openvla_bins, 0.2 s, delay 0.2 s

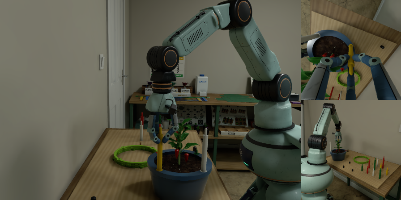R 32 122 801, -2 98 18, -98 -6 20, 9, tips 0 -12 145, 11 7 144, -12 7 144. Base. Camera 1257, 2 -98 -19

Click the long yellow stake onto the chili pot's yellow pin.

128 124 127 128 128 128 0 128 123 131 134 131 133 122 131 133 128 128 128
